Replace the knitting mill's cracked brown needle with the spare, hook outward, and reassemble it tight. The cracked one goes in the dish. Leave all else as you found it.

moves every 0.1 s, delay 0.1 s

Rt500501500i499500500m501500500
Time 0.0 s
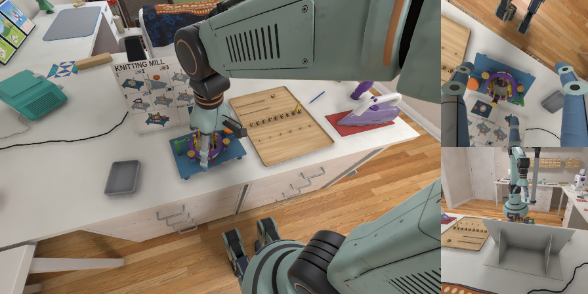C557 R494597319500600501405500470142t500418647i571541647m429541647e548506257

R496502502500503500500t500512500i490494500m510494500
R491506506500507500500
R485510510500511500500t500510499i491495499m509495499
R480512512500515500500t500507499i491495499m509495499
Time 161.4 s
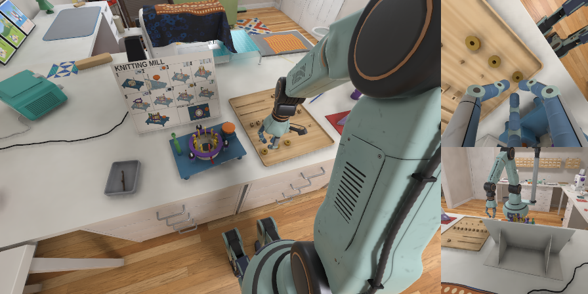C557 R550642349500600500412500453027t500477647i518510647m482511646e546517288

R498504498500511500500
R499502498500506500500
R499501499500503500500
hold
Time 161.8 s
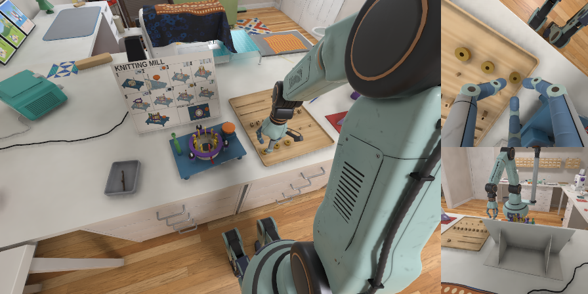C557 R549644348500600500406500466034t500475647i522512647m478513647e546518289

hold
hold
R500507500
R500516501
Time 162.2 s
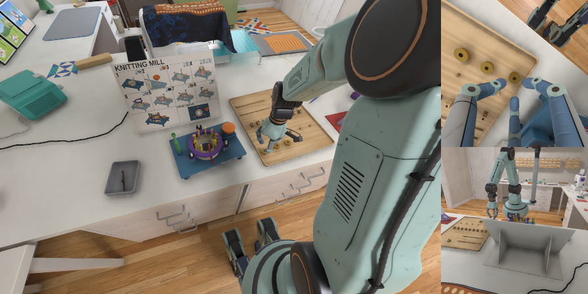C557 R548646348500600500406500466034t500475647i522512647m478513647e546518290

R500520501
R500519500
R500516499
R500512500
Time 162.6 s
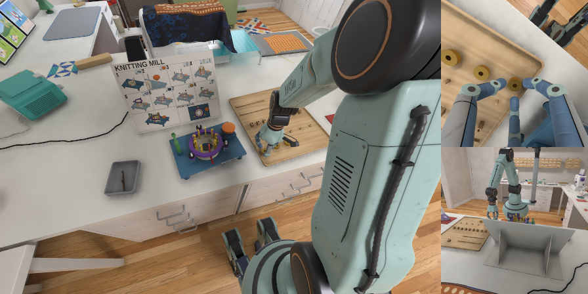C557 R548653348500600500406500466034t500475647i522512647m478513647e546522295

R500507500
hold
hold
Rt500505500i495497500m504497500
hold
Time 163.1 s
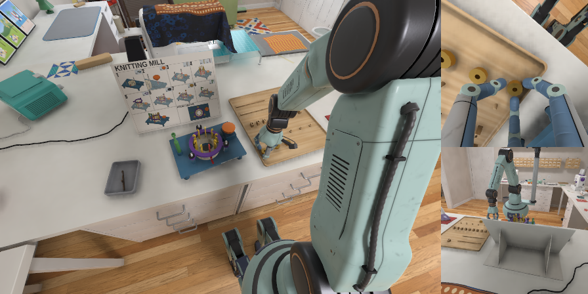C557 R548655348500600500406500466032t500476647i521512647m479512647e546522296

Rt500506500i495497500m504497500
Rt500506500i495497500m505498500
Rt500500499i499500500m505498500
Rt500503499i496497498m503498499
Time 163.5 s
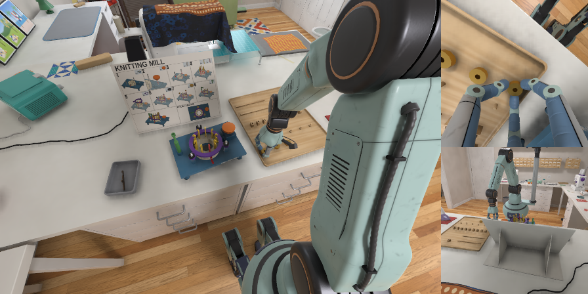C557 R548655348500600500406500466024t500481647i517510648m483510647e546522296

Rt500507497i491494495m508495496
Rt500510496i488493494m510495494
hold
hold
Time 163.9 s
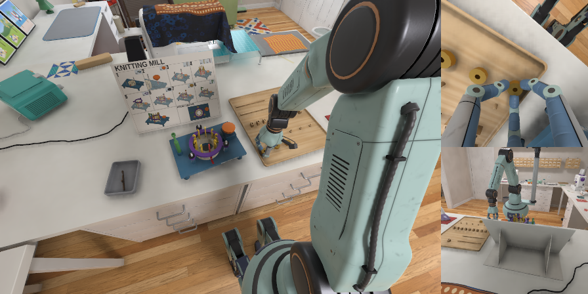C557 R548655348500600500406500466021t500482647i517510647m484509646e546522296

R499488500
R496477500t500508497
R485469499501501500500
R474467498500503500500
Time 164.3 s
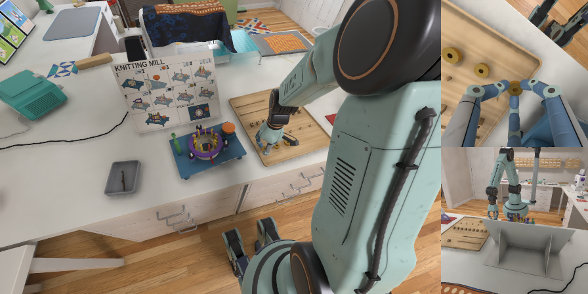C557 R544644348500600501405501468021t500482647i517510647m484509646e545519290

R465466497500504500500t500509496i488492493m510495495
R460466497500504501500t500510495i486491492m512494494
R458467496499504501500t500511495i485490492m513493494
R459468497499504500500
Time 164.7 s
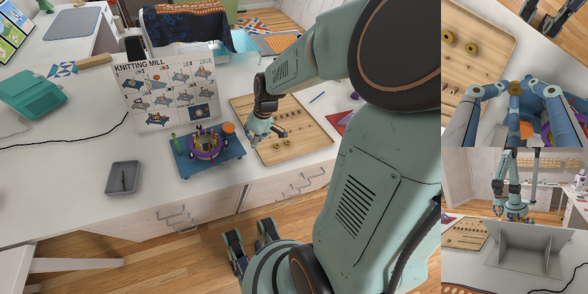C557 R529631346500600500404500473021t500482646i516510647m484509646e542514280

R461473497500504500500
R464477497500503501500i486490492m513494493
R468483497499503501500
R473488498499503501500
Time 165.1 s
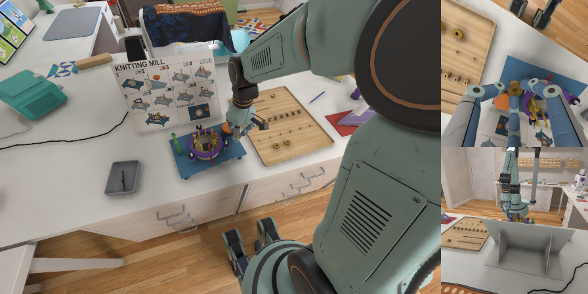C557 R513621345500600500402500478021t500482646i517510647m484509646e539512276

R479493499500502500500
R485497499
R491499499500501501500
R495499500t500509496i488492493m511496495
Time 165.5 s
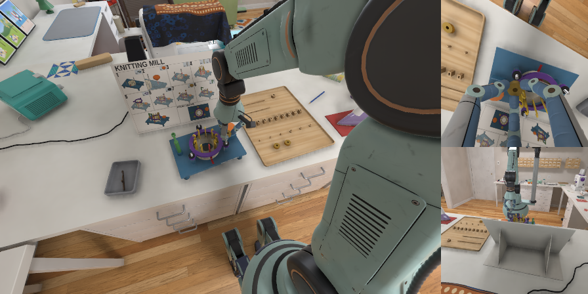C557 R506619344500600500402500480021t500482646i517510647m484509646e538513276

Rt500507497i490493495m509497497
R500500500
Ri489492494
Rm509496496
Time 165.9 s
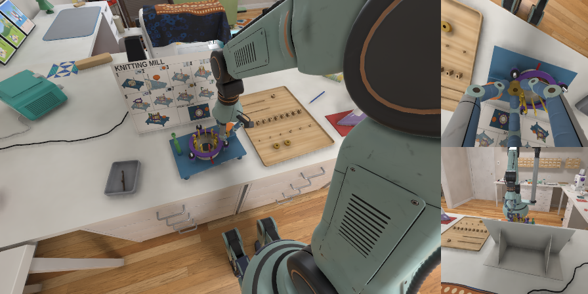C557 R505619345500600500402500481021t500482646i517510647m484510646e538513276

hold
hold
R500507499
R501514499
R501517499
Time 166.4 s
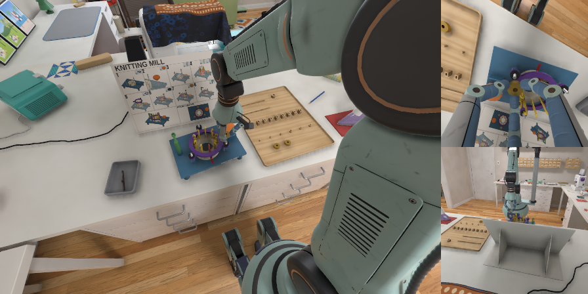C557 R506622344500600500402500481021t500482646i517510647m484509646e537513278

R500516499
R500513500
R500510500
R500505500
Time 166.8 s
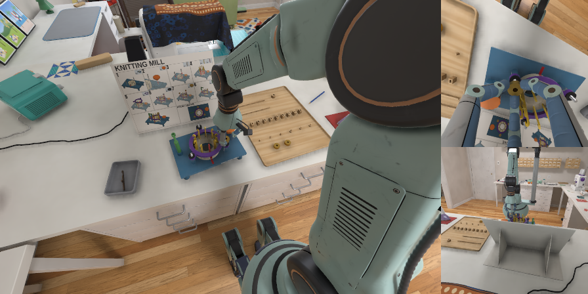C557 R506628344500600500402500481021t500482646i517510647m484509646e536515280

Rt500508496i488493494m510495495
R500500500
hold
Rt500508497i489493495m509496496
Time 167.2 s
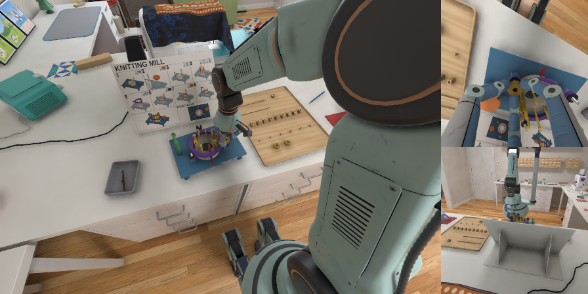C557 R506628344500600500402500481021t500482646i517510647m484509646e536515280

R500502500
R500504500
R500504500
R500504500500503500500
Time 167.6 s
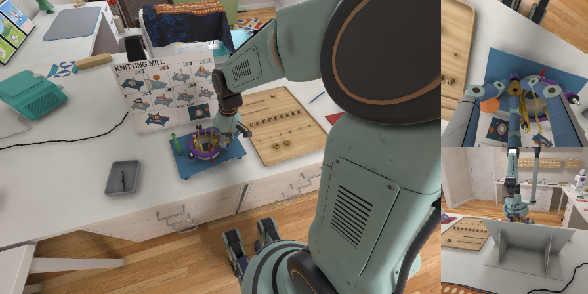C557 R506630344500600500402500481021t500482647i517510647m484509646e536515281

R499502500500517500500
R499501500500533499500i487493494
R499501500500540499500t501510496i486492493m510494495
R499501500500539500500t501511495i484492492m512494494
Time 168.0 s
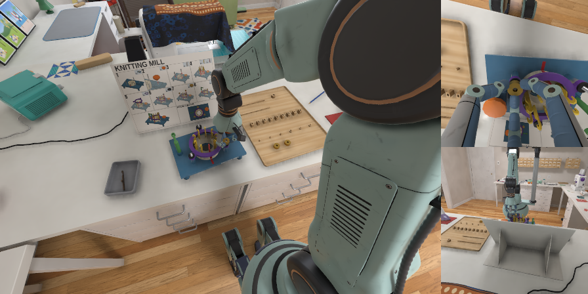C557 R506630344501600500402500521021t500481647i517509647m484509646e536515281

R500501500500525500500m512494494
Rt501511495
R499501501t501511495
Rt501511495i485491492
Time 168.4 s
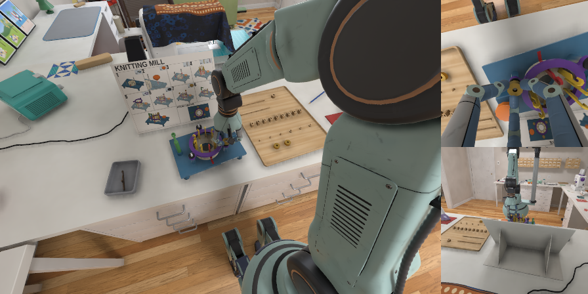C557 R506630344500600500409500542022t500481647i517509647m484509646e536515281

Rt501508497i488493495m509496496
Rt500503499i496498499m503499499
Rt500499500i501501500m499501500
Rt500497500i502502500m497502500
Rt500496500i504503500m496503500
R500501500t500495499m495503500
Rm497502501
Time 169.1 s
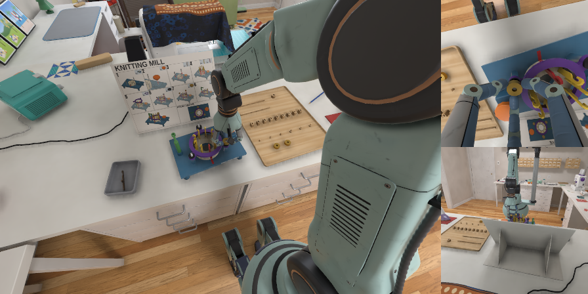C557 R506630344500600500409500542031t500476647i521512647m480511646e536515281

Rt500499500
R500499500
R500495500
R499491500
R499489500
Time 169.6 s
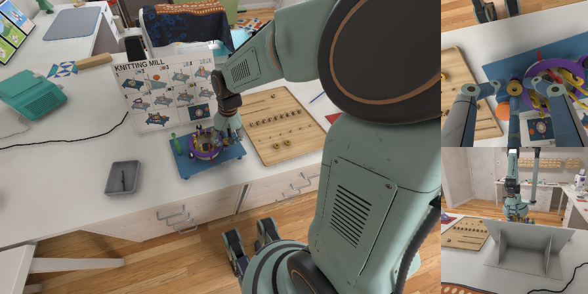C557 R506628344500600500409500542034t500475647i522512647m478512647e536515280

R500490499
R500494499
hold
hold
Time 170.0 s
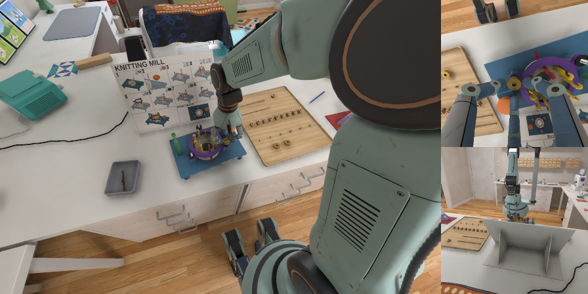C557 R505625344500600500409500542034t500475647i522512647m478512647e537514279

hold
Rt500512500i488494500m511494500
hold
Rt500502499i496498498m504498498
Rt500506498i492495496m508495496
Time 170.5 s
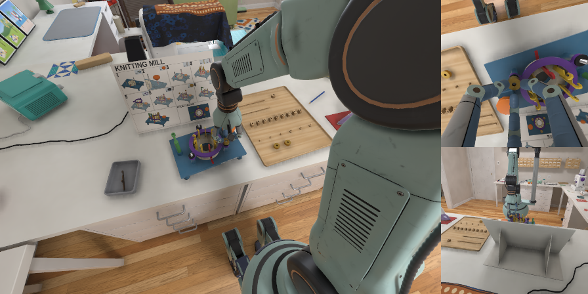C557 R505625344500600500409500542014t500485647i513508648m487508647e537514279

Rt500503500i497498499m503498499
Rt500507498i493496498m507496498
Rt500507497i491495496m508496496
Rt500498500i502501501m498502501
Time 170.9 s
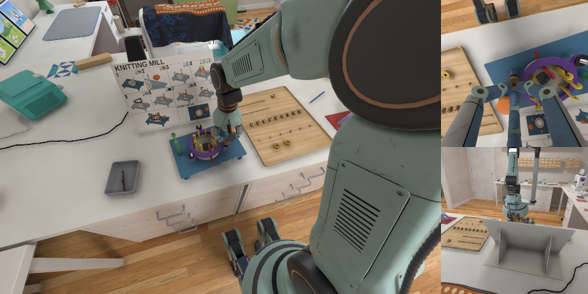C557 R505625344500600500409500542003t500490645i508504645m492504645e537514279

Rt500500501i501500500m500501500
hold
Rt500504499i495497498m505497498
Rt500498501i503502502m496502502
Ri503502502m497502502
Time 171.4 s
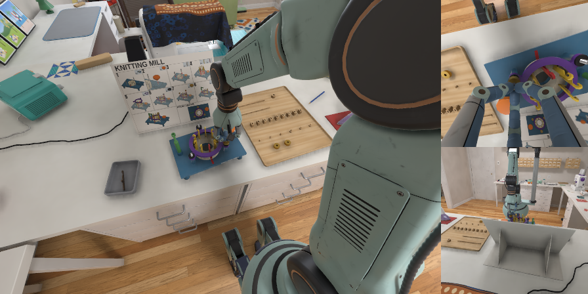C557 R505625344500600500409500542001t500491645i507504644m493504644e537514279

hold
hold
hold
hold
R500506500
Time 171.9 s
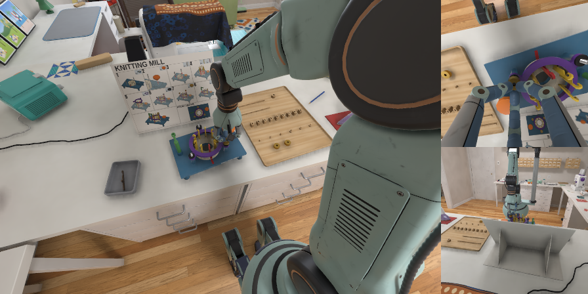C557 R505625344500600500409500542007t500488646i510506646m490506646e537514279

R500510500500504500500
R500508501500522500500
R500504500500542500500
R500504500500551500500
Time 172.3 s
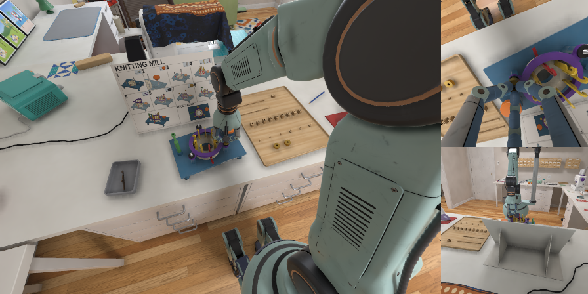C557 R505627344500600500427500568007t500488646i510505646m490506646e536515280

R500504500500553500500i500501501m499499501
R500504500500554500500
R500504500500554500500
R500504500500554500500t500499501
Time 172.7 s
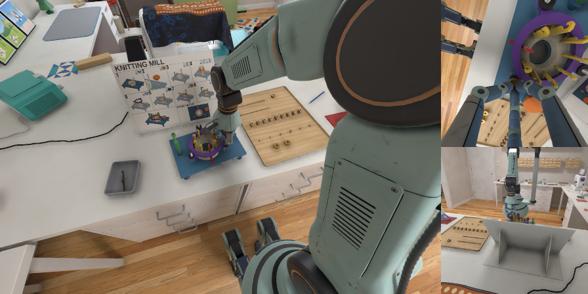C557 R505627344500600500508500600007t500488646i510505646m490506646e536515280

R499504500500554500500i501502501m499500501
R499504500499554500500
R499504500500553500500t500499501
R499504500500553500500
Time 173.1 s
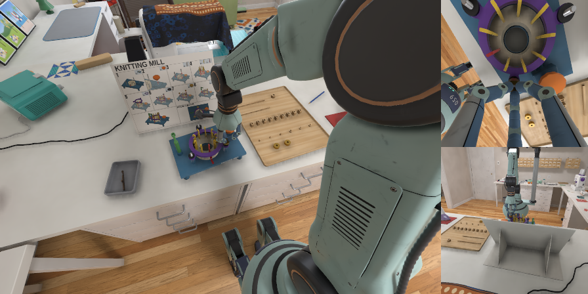C557 R505627344500600500577499564007t500489646i510506646m490507647e536515280

R499504500500554500500i502502501m499499501
R499504500500555500500
R499504500500554500500t500498501
R499504500500553500500
